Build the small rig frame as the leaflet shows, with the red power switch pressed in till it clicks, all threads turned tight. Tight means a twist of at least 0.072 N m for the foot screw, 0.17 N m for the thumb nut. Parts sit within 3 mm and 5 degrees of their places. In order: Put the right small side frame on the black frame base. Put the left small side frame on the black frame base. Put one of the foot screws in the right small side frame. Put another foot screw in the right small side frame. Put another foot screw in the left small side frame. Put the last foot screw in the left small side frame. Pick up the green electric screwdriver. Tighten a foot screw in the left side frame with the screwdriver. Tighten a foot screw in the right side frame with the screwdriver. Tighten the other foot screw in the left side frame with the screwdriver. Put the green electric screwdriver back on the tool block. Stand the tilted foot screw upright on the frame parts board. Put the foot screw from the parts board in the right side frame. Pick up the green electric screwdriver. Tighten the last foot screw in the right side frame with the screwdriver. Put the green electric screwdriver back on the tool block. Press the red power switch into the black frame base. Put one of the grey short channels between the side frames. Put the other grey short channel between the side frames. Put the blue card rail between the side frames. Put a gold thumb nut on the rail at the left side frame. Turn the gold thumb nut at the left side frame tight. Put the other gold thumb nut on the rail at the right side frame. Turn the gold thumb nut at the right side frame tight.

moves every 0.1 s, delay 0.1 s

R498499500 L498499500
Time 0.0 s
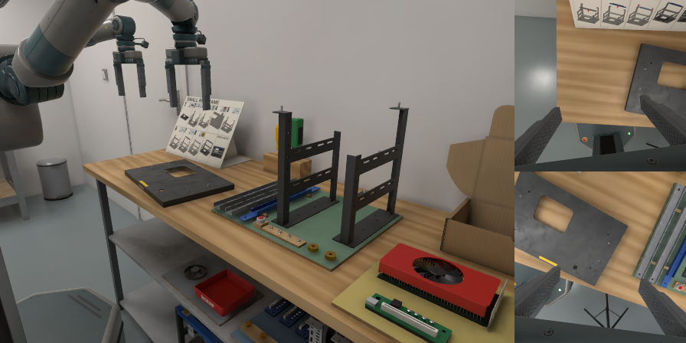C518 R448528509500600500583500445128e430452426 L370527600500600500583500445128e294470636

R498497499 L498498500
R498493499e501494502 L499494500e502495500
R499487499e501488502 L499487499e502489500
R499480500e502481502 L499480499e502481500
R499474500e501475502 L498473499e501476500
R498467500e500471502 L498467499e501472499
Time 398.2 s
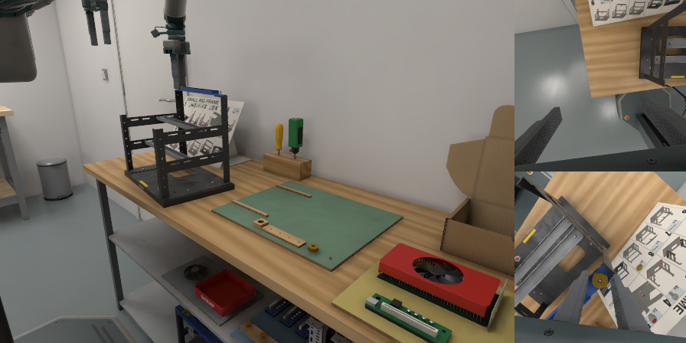C518 R423519589500600499528500596036e440426509 L342477608500600500570500429128e263438608

R500490498
R501482496
R508476483501497500500e509481487
R517477467500494500500
R527483450500489500500
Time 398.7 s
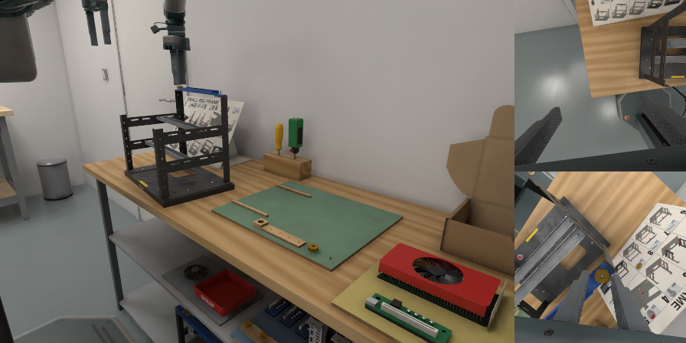C518 R424514588500600500526500596036e441424508 L342477608500600500570500429128e263438608

R533490440500486500500
R536495434500483500500
R536498432500482501500
R536498432499482501500
R536498432499482501500
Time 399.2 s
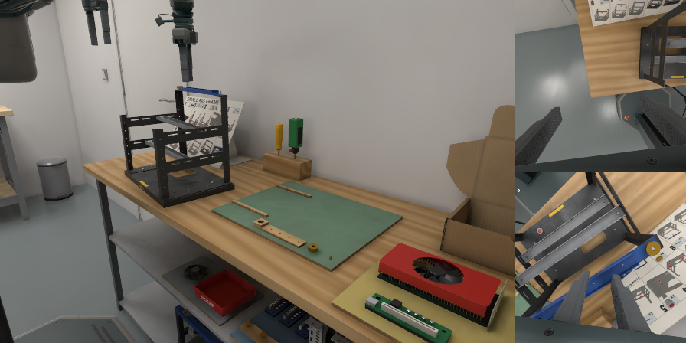C518 R439511562500600501505499600036e461414484 L343476607500600500570500429128e263438608

R536498432499482500500
R536498432499482500500
R536499431499481500500e531499437
R537499431499482500500e528500435
R537500432500482500500e525503435
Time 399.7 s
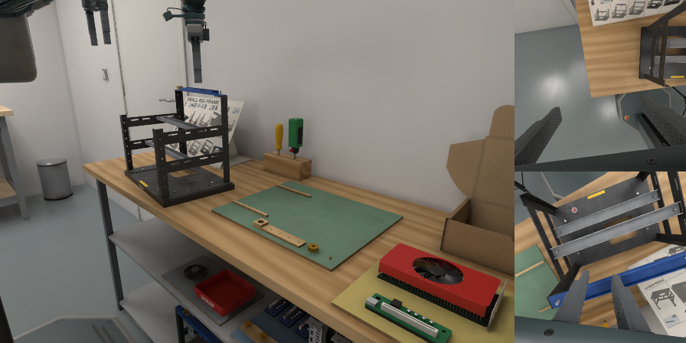C518 R451510539500600500482500598036e472412465 L342477608500600500570500429128e263439608

R536501432500482500500
R537503433499482500500
R537507433499482500500
R537512434499482500500
R538517435499481500500e516534431
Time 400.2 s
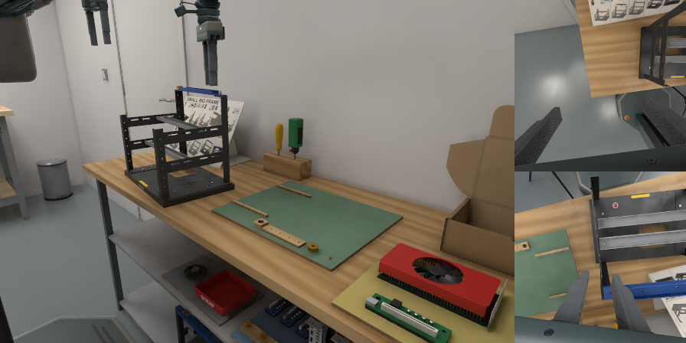C518 R468512511500600500457500590036e483416431 L342477608500600500570500429128e263439608

R538522437499481500500
R538526438500482500500
R537530441500482500500e505540440
R536534442500482500500e502543443
R536537444499482500500e499540449
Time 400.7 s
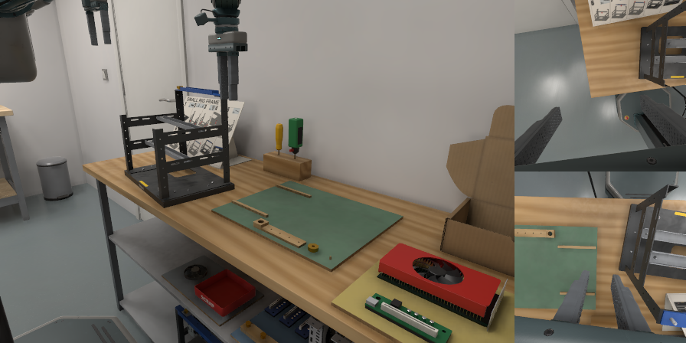C518 R481521490500600501437499578036e486428410 L343476607500600500570500429128e263438608

R536539445499482500500e496534454
R536541446500482499500e493534456
R535541446500482499500e491534457
R535541446500482499500
R535540446500482499500
